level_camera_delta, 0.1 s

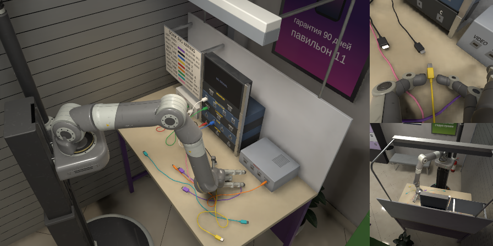R 162 1329 1028, 28 69 67, 96 -13 -26, 20, tips 0 -22 157, 30 125 157, 0 21 160, -30 125 157. Camera 1338, 0 69 73, 100 0 0

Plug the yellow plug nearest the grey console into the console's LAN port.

R500502499500500500495t500504501i500500500m500496500r500500500
